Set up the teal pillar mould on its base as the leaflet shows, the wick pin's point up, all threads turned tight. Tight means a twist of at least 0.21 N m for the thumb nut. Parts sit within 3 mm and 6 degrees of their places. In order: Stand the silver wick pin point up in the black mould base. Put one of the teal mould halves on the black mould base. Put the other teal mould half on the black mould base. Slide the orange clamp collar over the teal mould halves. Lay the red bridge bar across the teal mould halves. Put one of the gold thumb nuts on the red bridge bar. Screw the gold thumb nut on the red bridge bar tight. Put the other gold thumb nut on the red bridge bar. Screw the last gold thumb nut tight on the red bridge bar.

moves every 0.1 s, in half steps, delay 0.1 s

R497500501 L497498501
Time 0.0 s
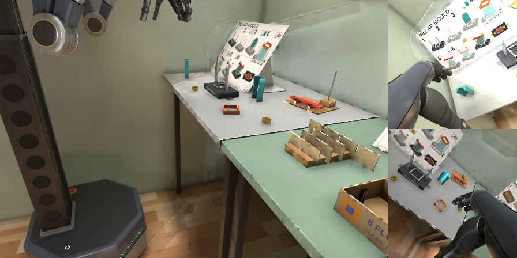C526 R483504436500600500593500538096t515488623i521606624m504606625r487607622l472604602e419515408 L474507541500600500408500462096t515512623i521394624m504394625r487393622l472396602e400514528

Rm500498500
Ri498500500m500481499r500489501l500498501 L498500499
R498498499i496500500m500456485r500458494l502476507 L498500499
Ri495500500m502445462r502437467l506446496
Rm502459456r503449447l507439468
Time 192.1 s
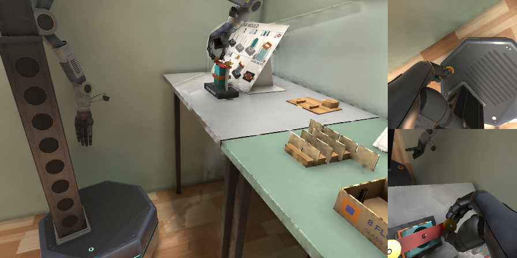C526 R528543512500600499416501555018t515531623i523565625m505564625r490540561l479540555e505479443 L383637501526569432540428443096t515512623i521394624m504394625r487393622l472396602e361511495

R497500496502608501500t502517494i498490497m501489496r500501497l500501498
R499500497502604501500t502512497i499492498m501491497l500501498
R498500499500598500500t502509497i499494498m501492497r500501498
R496500498501592498500t502509498i499493498l500501499
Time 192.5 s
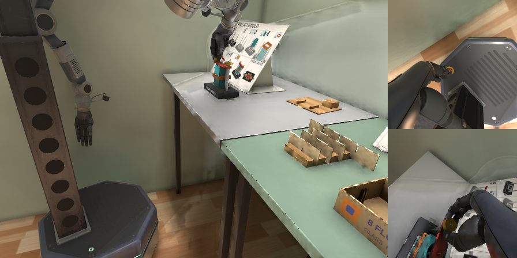C526 R528543512500600499480500598020t515531624i524565625m506565626r490541557l478541552e497492421 L383637501526569432540428443096t515512623i521394624m504394625r487393622l472396602e360511495

R496500498501592498500r500501499
R498500499500592500500t502513497i498492498m499490497r499502499
R498500499500594500500t502516495i498490497m499489496e458538524
R498500499501600498500
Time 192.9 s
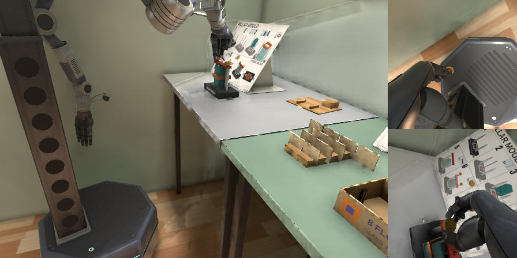C526 R527543513499600500548501588020t515530624i524565625m507565626r490542556l478542551e487501418 L383637501526569432540428443096t515512623i521394624m504394625r487393622l472396602e360511495

R498500499499606497500t502515495i498491497m500490496e477524560
R498500499498610499500t501514496
R500500500498610499500
R498498499498610499500e518480594
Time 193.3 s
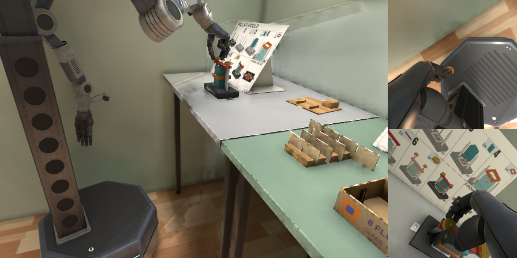C526 R527543513499600500596501528020t516530624i523565625m506565625r489543556l478542551e482506430 L383637501526569432540428443096t515512623i521394624m504394625r487393622l472396602e361511495

R499498497499600497500t501517495
R499498497501586498500
R499498497500564500500t501509497i500496499m500496498
R499498497500538500500t500501500i500501500m500501500
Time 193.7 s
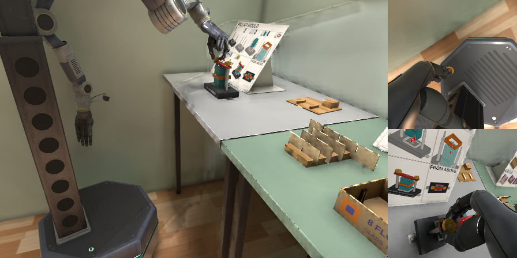C526 R527543513500600501589500455020t516530624i523565625m506564625r489543556l478542551e484501449 L383637501526569432540428443096t515512623i521394624m504394625r487393622l472396602e361511495

R499498497500508500500t500499500i500502500m500502500
R499500497500478500500t500498500i500503500m500503500
R499500497500446500500t500497500i500504500m500503500e502516448
R499500497500414500500t500494500i500505500m500506500r500499502l500499501
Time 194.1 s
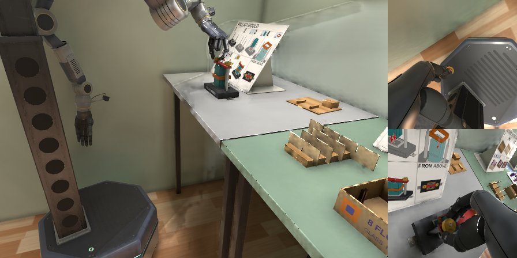C526 R527543513500600500585500447024t516527624i523567625m507566625r489543556l478542551e484501452 L383637501526569432540428443096t515512623i521394624m504394625r487393622l472396602e360511495

R497500496500396500500i500503500r501496503l500500503
R497500496500392500500m500503500r500499505l500499503e483522404
R496498498500392500500i500501500r500499503l501498506
R496498498502392501500t499500500r500501505e499496422
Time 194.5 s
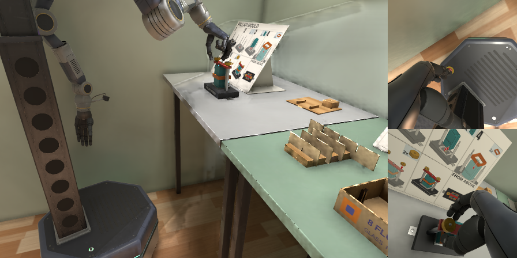C526 R527543512499600499599501517035t516522624i524571625m507572625r490540559l478541553e482506433 L383637501526569432540428443096t515512623i521394624m504394625r487393622l472396602e360511495

R498498499502394501500r500499505l500500503
R501498498503400499500r500499505l500500502
R499500497502404501500r500500502
R499500497501408503500r500500501
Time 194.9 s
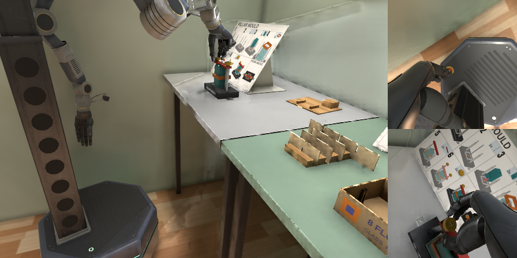C526 R527543512500600499556501583035t515522624i523572625m507572625r490540565l478540558e485502419 L383637501526569432540428443096t515512623i521394624m504394625r487393622l472396602e361511495

R501498498502410501500l501500501
R503496499502406501500
R502496501501404503500
R499496502501400503500
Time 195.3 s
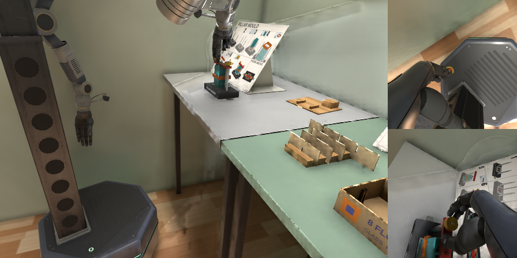C526 R528544512501600499489501599035t515522624i523572625m507572625r490540566l479539559e496492419 L383637501526569432540428443096t515512623i521394624m504394625r487393622l472396602e361511495

R499496502500394500500
R499496502502396501500
R499496502502402501500
R499496502500420500500t500508500i500493500m500491500
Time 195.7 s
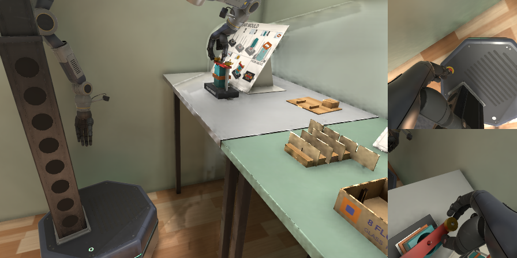C526 R528544512500600500422500563035t515522624i523572625m507572625r490540566l479539560e505481439 L383637501526569432540428443096t515512623i521394624m504394625r487393622l472396602e361511495

R497496501500446500500t500511500i500489500m500488500
R496496498500472500500t500507500i500492501m500496500
R499498497499494497500t501506498i500500499m499498498r500500499l500500499
R500500496499520497500t502520492i499496497m499492494r500500497l500500497e510510465
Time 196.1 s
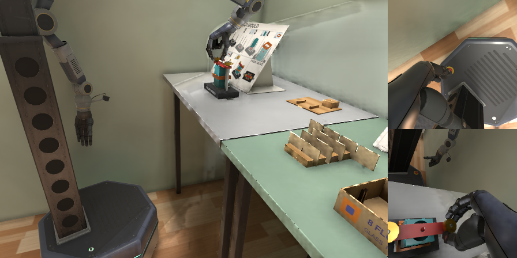C526 R528543513499600501403499524021t515528625i524564626m507566626r490540566l479539560e504473458 L383637501526569432540428443096t515512623i521394624m504394625r487393622l472396602e361511495

R499500497498550499500t502524490i498492496m499489494
R497498496500572500500t502521492m500488495r500500497l501500497
R496496498502586501500t502522491i499490497m500486495r500500497l501501498e492550386
R496496498502592501500t502520492m500487495l501501498
